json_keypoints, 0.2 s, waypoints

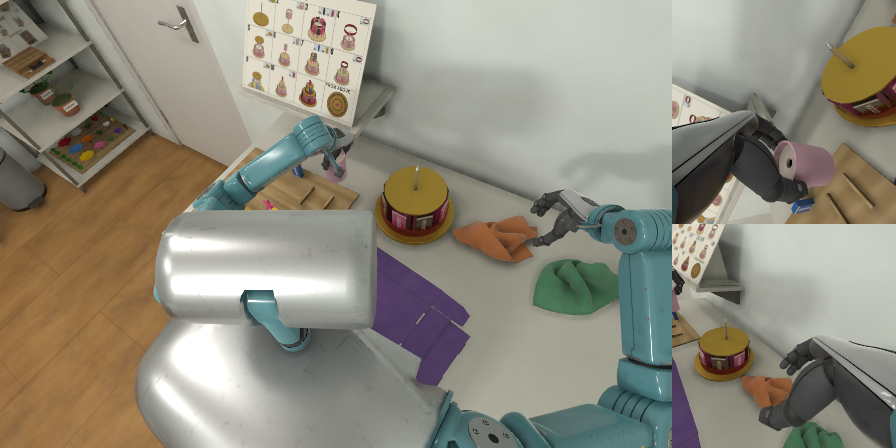R 540 -204 293, -13 41 -90, 95 31 0, 63, tips 15 8 124, 21 85 125, 4 86 125. L 540 308 243, 2 35 -94, -100 8 1, 54, tips 15 -11 124, 21 -80 125, 4 -79 125. Base. Camera -5 -166 990, 41 39 -83, 55 -83 -12
{"right": {"points": [555.8, -253.3, 401.9, 500.7, -217.2, 293.4, 579.6, -191.7, 293.5], "thumb": [15.0, 7.7, 124.0], "index": [21.5, 85.4, 125.0], "middle": [4.1, 85.8, 125.2]}, "left": {"points": [536.8, 266.7, 355.4, 502.8, 311.2, 243.1, 576.3, 305.2, 242.7], "thumb": [15.1, -10.7, 124.1], "index": [21.1, -79.6, 125.3], "middle": [3.7, -79.0, 125.3]}, "base": [0.0, 0.0, 0.000]}

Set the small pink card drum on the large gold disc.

{"right": {"points": [555.8, -253.6, 401.9, 500.6, -217.5, 293.3, 579.7, -191.8, 293.5], "thumb": [14.9, 8.0, 123.9], "index": [21.3, 85.1, 125.0], "middle": [4.2, 85.3, 125.2]}, "left": {"points": [556.4, 218.9, 373.4, 534.9, 265.5, 261.0, 592.8, 254.0, 260.7], "thumb": [15.4, -24.6, 122.6], "index": [21.3, -70.3, 124.4], "middle": [3.9, -74.0, 124.4]}, "base": [0.0, 0.1, 0.000]}
